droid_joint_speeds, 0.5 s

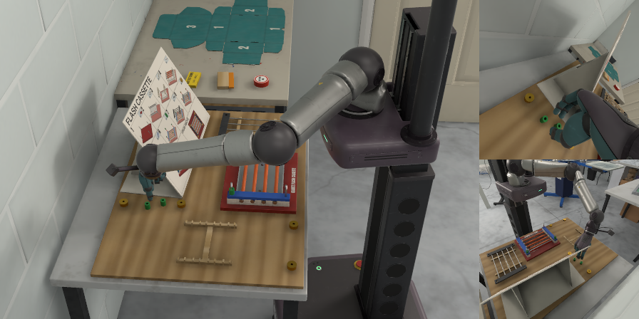R joints -44 95 -68 69 47 53 78, 634 -5 84, 0 0 -100, 12 -99 0, 24, tips 15 27 124, 24 66 125, 6 66 126, -10 41 66, -21 39 59. Torso joints 799. Base. Camera 482 1424 1345, -6 -77 -63, -100 9 -1

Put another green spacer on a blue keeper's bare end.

[0.04, 0.04, -0.03, -0.06, 0.04, 0.03, 0.00, 0.74, 0.000, 0.000, 0.000, 0.000, 0.000, 0.000, 0.000, 0.000, 0.000, 0.000, 0.000, 0.000, 0.000, 0.000, 0.000, 0.002, 0.000, 0.000, 0.000]
